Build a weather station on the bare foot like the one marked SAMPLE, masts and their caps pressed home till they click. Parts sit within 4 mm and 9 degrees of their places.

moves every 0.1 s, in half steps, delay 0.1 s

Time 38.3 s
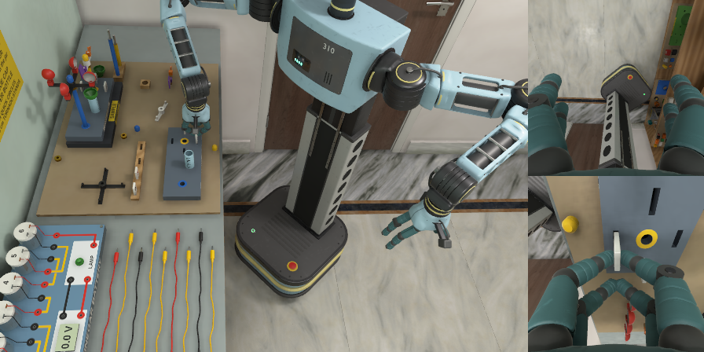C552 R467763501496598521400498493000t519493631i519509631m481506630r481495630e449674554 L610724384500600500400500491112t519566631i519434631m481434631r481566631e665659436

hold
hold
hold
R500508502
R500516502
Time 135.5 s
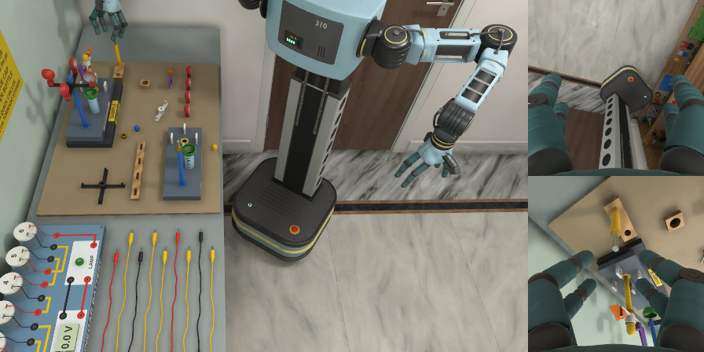C552 R385738584490597478590500456043t519471631i519530631m481529631r481470631e460663621 L632735442500600500405500468112t519566631i519434631m481434631r481566631e673670506

R502600502502498502500t500503500i500496500m500497500r500503500
R502588502t500503500i500495499m500496499r500504499
R502568502t500501500i500499500m500499500r500501500
R502550500t500502499i500495499m500495499r500505499
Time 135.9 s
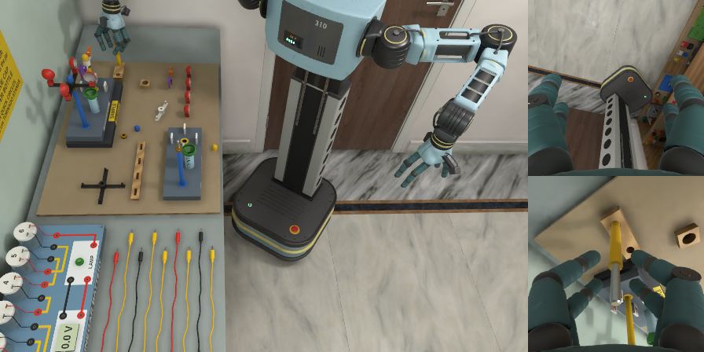C552 R385754584489597478590500456030t519477631i519523631m481523631r481477631e456667619 L632735442500600500405500468112t519566631i519434631m481434631r481566631e673670506

R502530500t500499501i500501501m500501501r500499501
Rt500499501
hold
Ri500501500r500499500
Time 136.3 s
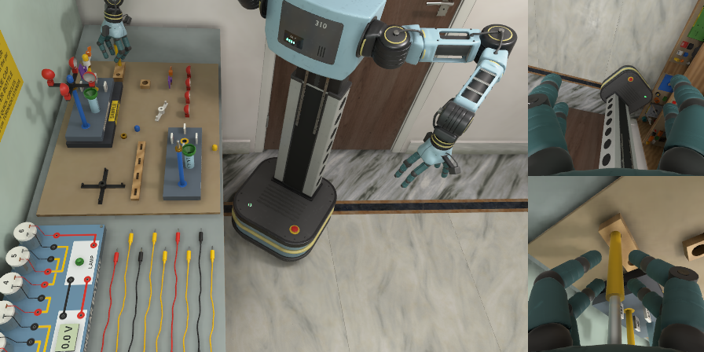C552 R385761584489597479590500456029t519477631i519522631m481522631r481478631e454669617 L632735442500600500405500468112t519566631i519434631m481434631r481566631e673670506

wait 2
Rt500506500i500494500m500495500r500505500
hold
Rt500506500i500494500m500495500r500505500
Rt500506500i500494500m500495500r500505500
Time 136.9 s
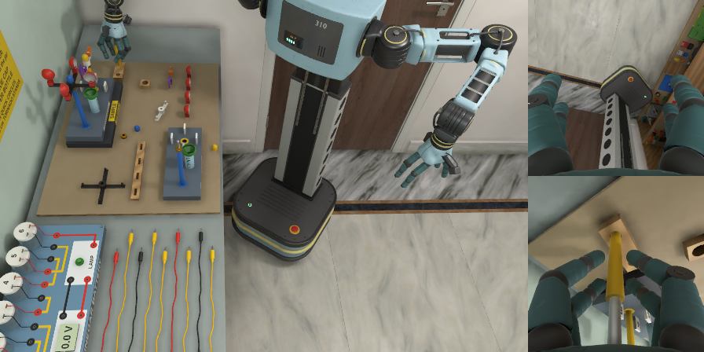C552 R385761584489597479590501456020t519482631i519518631m481519631r481481631e454669617 L632735442500600500405500468112t519566631i519434631m481434631r481566631e673670506

Rt500506500i500494500m500495500r500505500
Rt500506500i500494500m500495500r500505500
Rt500501500i500497500m500495500r500505500
Ri500499499m500495500r500505500
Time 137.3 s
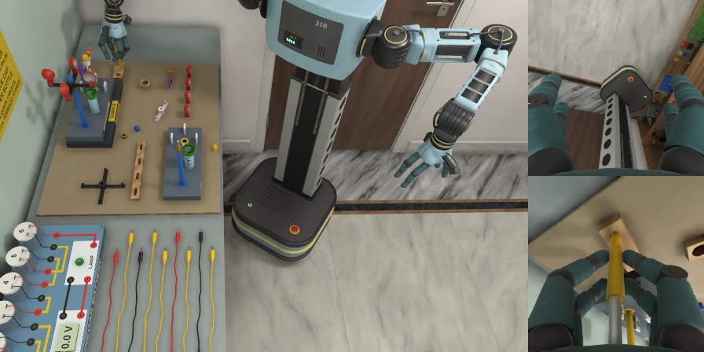C552 R385761584489597479590501456011t519487632i519514632m481514631r481486631e454669617 L632735442500600500405500468112t519566631i519434631m481434631r481566631e673670506

Rt500500499m500495500r500505500
Rm500495500r500505500
Rm500495500r500505500
Rm500497500r500503500
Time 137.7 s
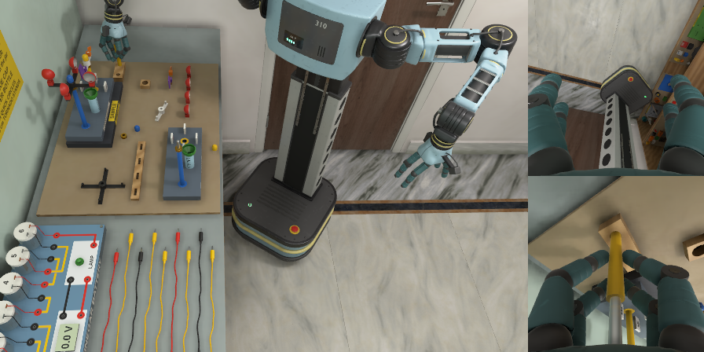C552 R385761584489597479590501456012t519486631i519514631m481508631r481492631e454669617 L632735442500600500405500468112t519566631i519434631m481434631r481566631e673670506

Rt500505499i500494498m500495498r500504498
Rt500508497i500489496m500491495r500508495
Rt500509496i500486494m500488493r500511493
Ri500486494r500511494
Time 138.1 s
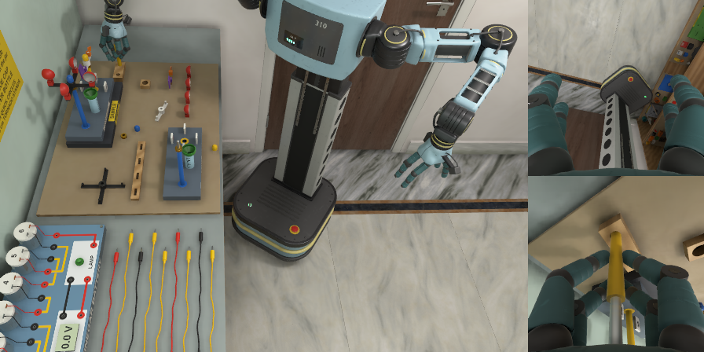C552 R385761584489597479590501456009t519488631i519513631m481505630r481494630e454669617 L632735442500600500405500468112t519566631i519434631m481434631r481566631e673670506

R502490500t500509497i500486494r500511495
R502474500e510500511
R502458500e514490512
R504446499e518488516
R516444484e518476512
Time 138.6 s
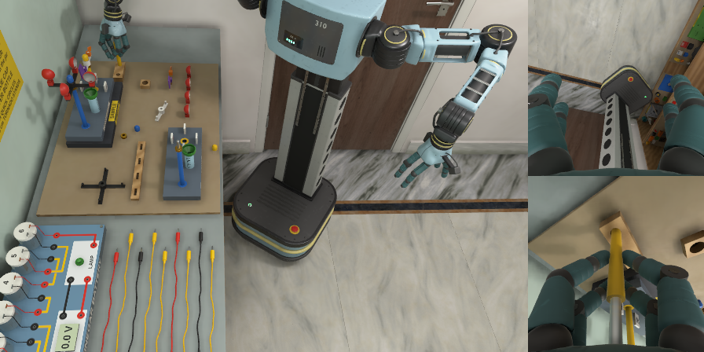C552 R385758584489597479590501456009t519488631i519513631m481505630r481494630e455669618 L632735442500600500405500468112t519566631i519434631m481434631r481566631e673670506

R534446457e522472513
R555458430
R568472410
R577484399
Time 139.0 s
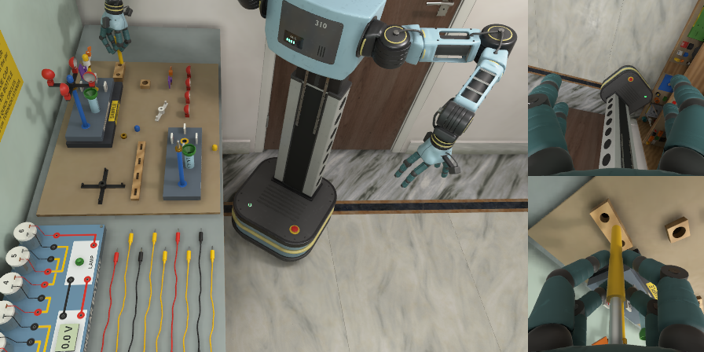C552 R390749578489597479590501456009t519488631i519513631m481505630r481494630e458664620 L632735442500600500405500468112t519566631i519434631m481434631r481566631e673670506

R582492394
R582494392
R582494392e486500486
R582494392498500498500e479510483
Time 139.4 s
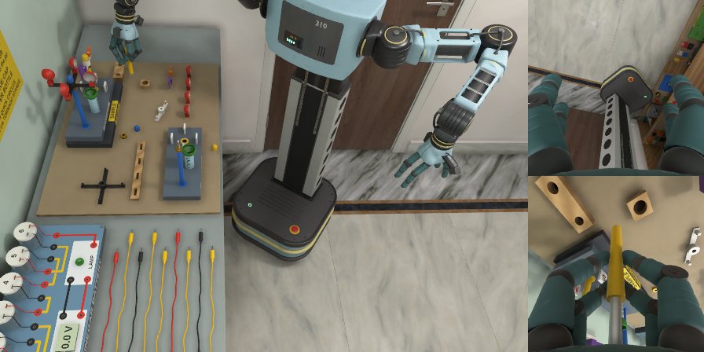C552 R403747561488597480590502456009t519488631i519513631m481505630r481494630e459660619 L632735442500600500405500468112t519566631i519434631m481434631r481566631e673670506

R584496394e475518481
R584496394
R582496394
R582494394
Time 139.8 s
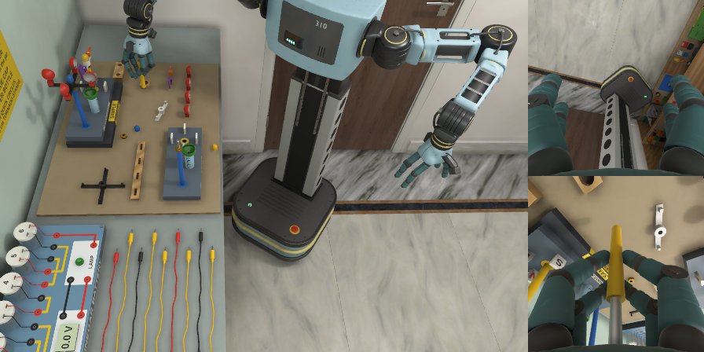C552 R416746543489597479590501456009t519488631i519513631m481505630r481494630e455662616 L632735442500600500405500468112t519566631i519434631m481434631r481566631e673670506

R582494392
R582494392500500498500
R582496394
R582494394
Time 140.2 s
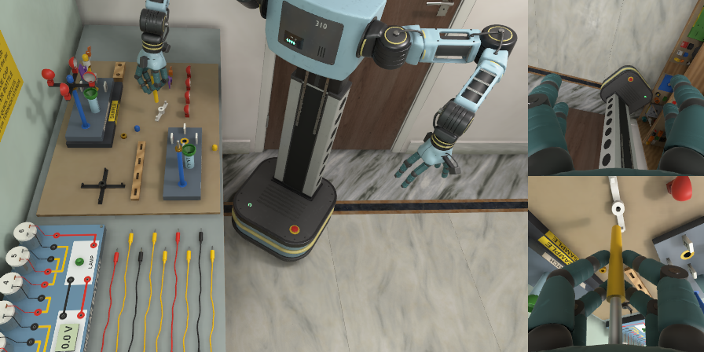C552 R430745525489597480590501456009t519488631i519513631m481505630r481494630e447672609 L632735442500600500405500468112t519566631i519434631m481434631r481566631e673670506

R582494394
R579494396
R575496401e481588388
R567504414
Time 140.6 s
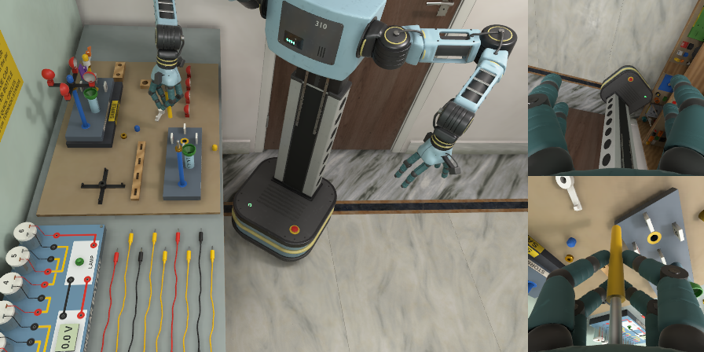C552 R444745507490597480590500456009t519488631i519513631m481505630r481494630e440689593 L632735442500600500405500468112t519566631i519434631m481434631r481566631e673670506

R559512427
R543524448
R526532470
R513530488
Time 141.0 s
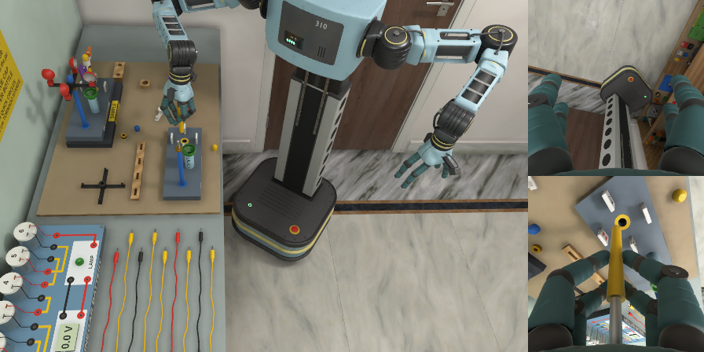C552 R454747493490597480590501456009t519488631i519513631m481505630r481494630e439700578 L632735442500600500405500468112t519566631i519434631m481434631r481566631e673670506

hold
hold
hold
hold
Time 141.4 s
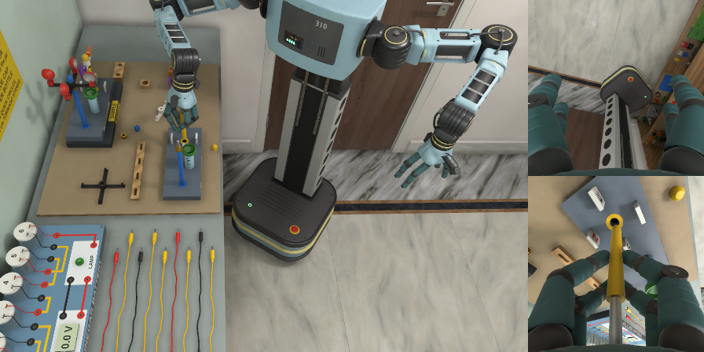C552 R455750491490597480590500456009t519488631i519513631m481505630r481494630e439702576 L632735442500600500405500468112t519566631i519434631m481434631r481566631e673670506

hold
hold
R499500504
hold
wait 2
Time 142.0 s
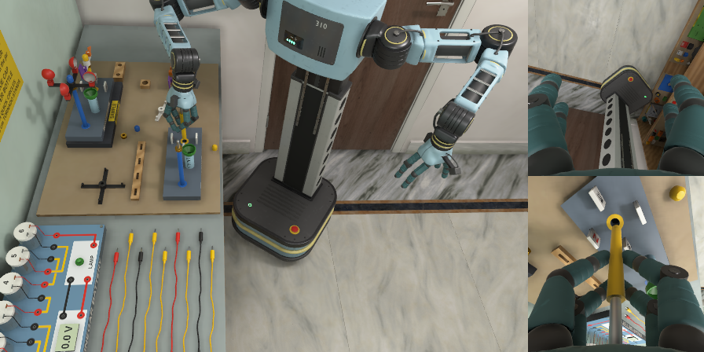C552 R455751492490597479590500456009t519488631i519513631m481505630r481494630e439702576 L632735442500600500405500468112t519566631i519434631m481434631r481566631e673670506

R499508506
R499516506
R499522508500500502500
R501520506
R501516504
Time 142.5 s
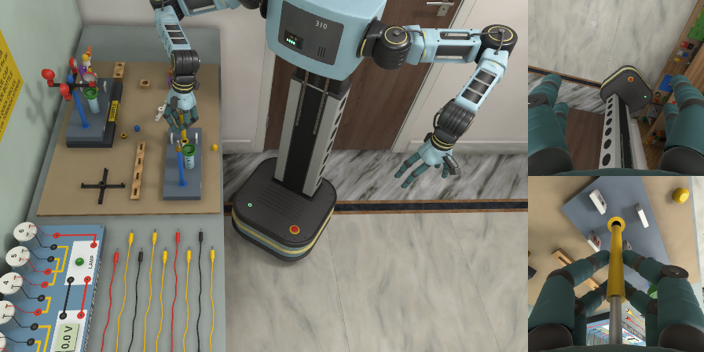C552 R455753492489597480590501456009t519488631i519513631m481505630r481494630e439703577 L632735442500600500405500468112t519566631i519434631m481434631r481566631e673670506

R500512502
R500510502
R500508502
hold
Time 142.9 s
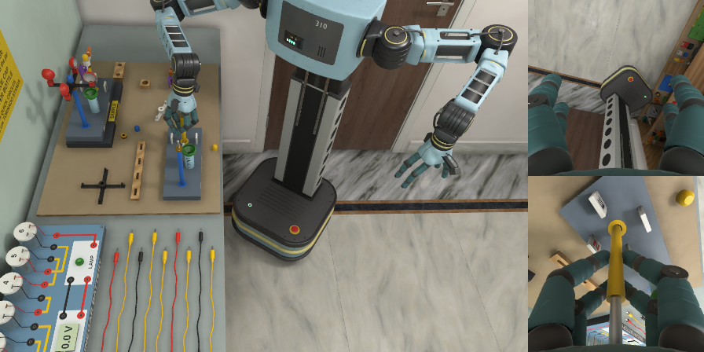C552 R455755492489597480590501456009t519488631i519513631m481505630r481494630e440703577 L632735442500600500405500468112t519566631i519434631m481434631r481566631e673670506

hold
hold
hold
R500506502
R500514502
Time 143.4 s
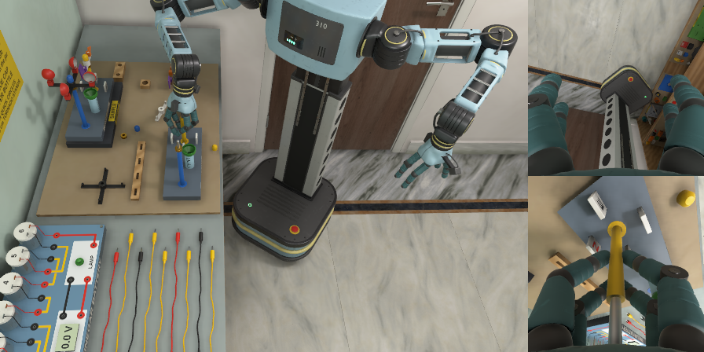C552 R455756492489597480590501456009t519488631i519513631m481505630r481494630e440704577 L632735442500600500405500468112t519566631i519434631m481434631r481566631e673670506

R500518502
R500518502
R501518504
R501518504
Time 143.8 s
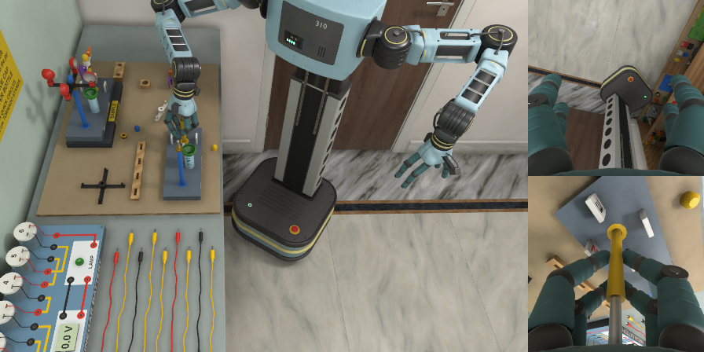C552 R455759492489597479590501456009t519488631i519513631m481505630r481494630e440704577 L632735442500600500405500468112t519566631i519434631m481434631r481566631e673670506

R501520504
R498524502
R498526502
R498526502
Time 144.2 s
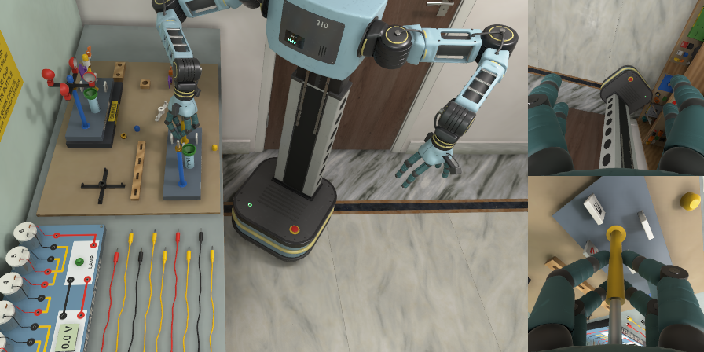C552 R455759492489597479590501456008t518488631i519512631m481505630r481494630e440705577 L632735442499600500405499468112t519566631i519434631m481434631r481566631e673670506

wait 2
R496518503
R496512503
R496508503
R498504502
R498502502
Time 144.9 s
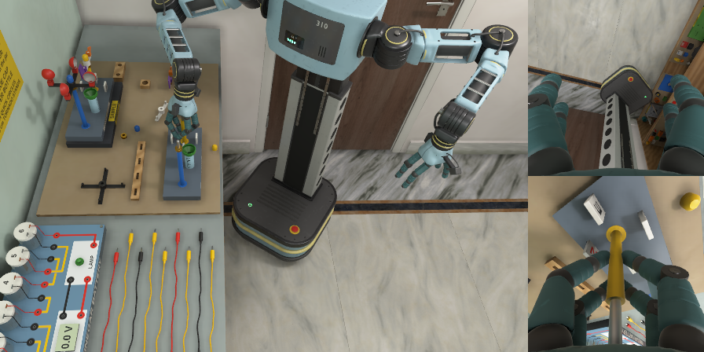C552 R455759492489597480590501456008t518488631i519512630m481505630r481494630e440705577 L632735442499600500405500468112t519566631i519434631m481434631r481566631e673670506

hold
R498504502
hold
hold
R500500502
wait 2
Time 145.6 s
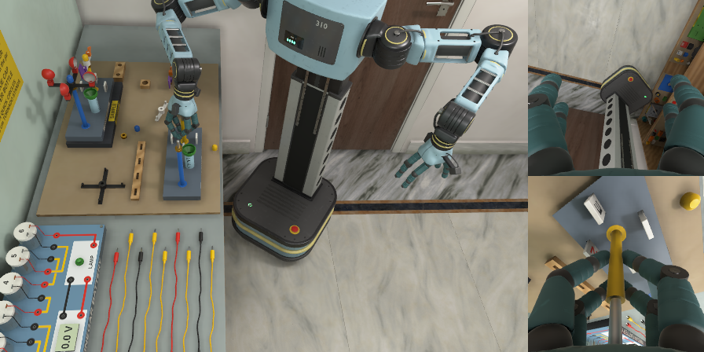C552 R455759492489597479590501456009t519488631i519513631m481505630r481494630e440705577 L632735442500600500405500468112t519566631i519434631m481434631r481566631e673670506

hold
R500500502
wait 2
Rm500490495r500510495
Rt500506498i500490497m500493497r500507497
R498502502t500502499i500497499m500499499r500501499
R498504502t500499500i500501500m500503500r500497500
Rt500497500i500503500m500505500r500495500
Rt500495500i500505500m500508500r500492500
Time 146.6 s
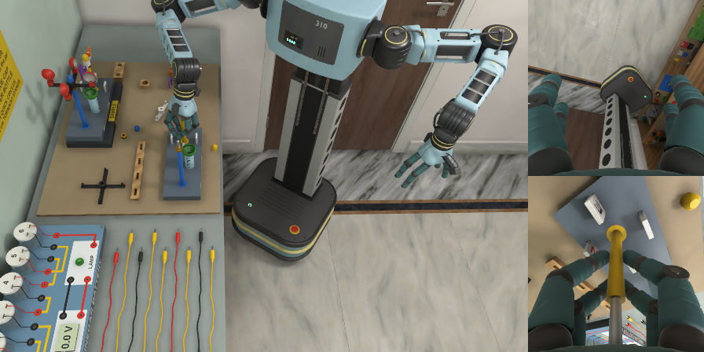C552 R455759492489597479590501456012t519486631i519514631m481507630r481492630e440705577 L632735442500600500405500468112t519566631i519434631m481434631r481566631e673670506

Rt500485500i500515500m500518501r500483501
Rt500489500i500512500r500485501
Ri500507500
Rt500499500i500501500r500495500
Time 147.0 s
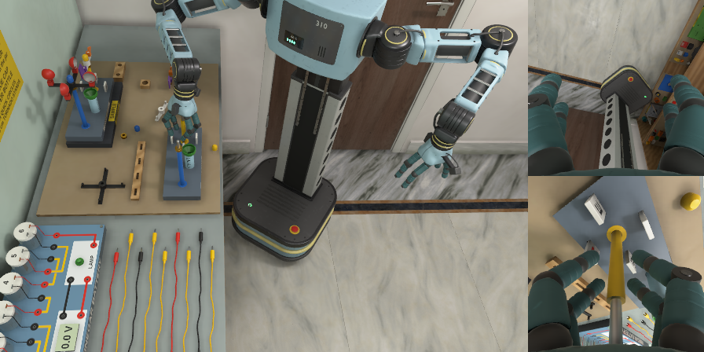C552 R455759492489597479590501456036t519474631i519526631m481523631r481477631e440705577 L632735442500600500405500468112t519566631i519434631m481434631r481566631e673670506

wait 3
R498500502
R498486502
R498470502
R500454500
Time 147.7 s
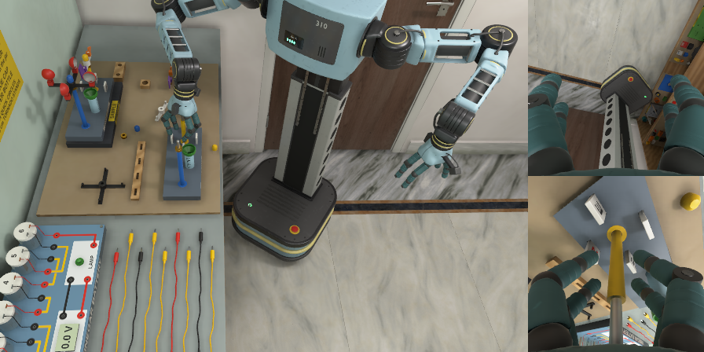C552 R455759493489597480590501456036t519474631i519526631m481526631r481474631e440705577 L632735442500600500405500468112t519566631i519434631m481434631r481566631e673670506

R500442502
R500434502
R500426502
R500418502
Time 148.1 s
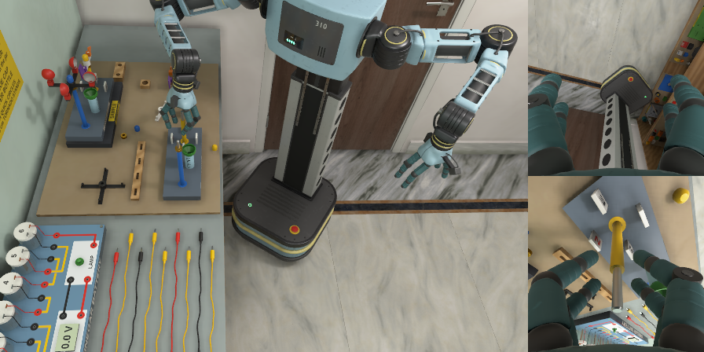C552 R455750492489597480590501456036t519474631i519526631m481526631r481474631e439702577 L632735442500600500405500468112t519566631i519434631m481434631r481566631e673670506

R496418499498500500500
R475430483496502503500
R453452464490504503500
R430488447489504506500
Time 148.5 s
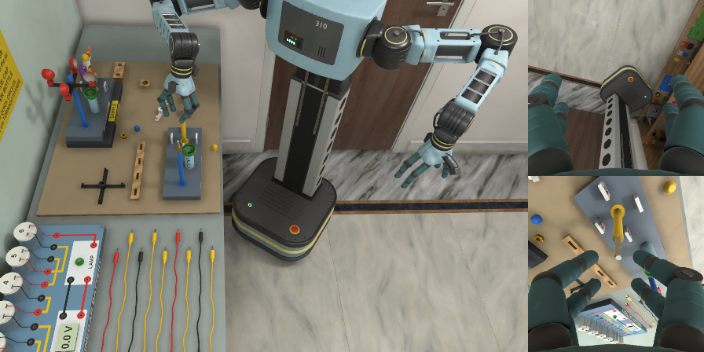C552 R454737492488597478590501456036t519474631i519526631m481526631r481474631e438699575 L632735442500600500405500468112t519566631i519434631m481434631r481566631e673670506

R416520435485504506500
R410542432485504508500
R406552430483506508500
R406554430483506510500
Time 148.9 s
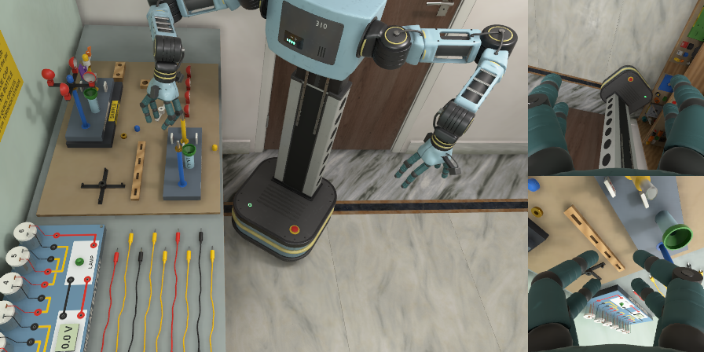C552 R441738481485595472589500454036t519474631i519526631m481526631r481474631e439701571 L632735442500600500405500468112t519566631i519434631m481434631r481566631e673670506

R406554430483506510500
R406554430483504510500
R406556430483504510500
R406556430483504510500
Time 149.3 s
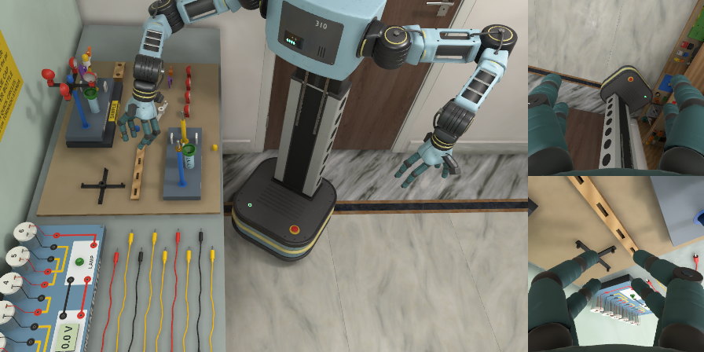C552 R425746469481592465587500451036t519474631i519526631m481526631r481474631e440704564 L632735442500600500405500468112t519566631i519434631m481434631r481566631e673670506

R408554430484506512500
R414552433484506512500
R421550440485506510500
R433548451487504510500
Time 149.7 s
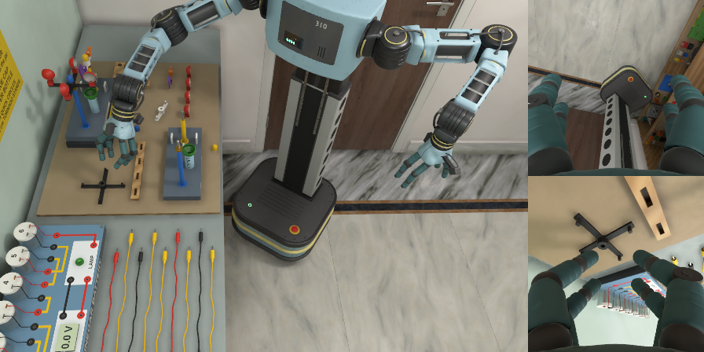C552 R409755456475587458586500449036t519474631i519526631m481526631r481474631e444708553 L632735442500600500405500468112t519566631i519434631m481434631r481566631e673670506

R446546461489504508500
R464544475491502507500
R478538485493502507500
R489526495
